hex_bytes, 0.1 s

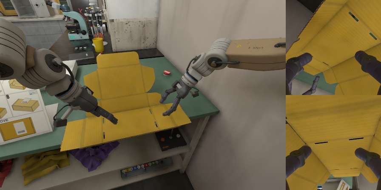R 93 403 428, -55 84 -6, 4 -4 -100, 67, tips 0 -42 146, 0 42 147. L -129 337 305, 34 90 26, -83 16 54, 66, tips 0 42 146, 0 -41 147. Base. Head -12 38. Camera 462, 0 62 79, 100 0 0

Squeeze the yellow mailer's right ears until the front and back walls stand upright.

8B47E37D978D6E873E77980080080080080080078086C85B79B8548BD789800800800800800800800800800800800
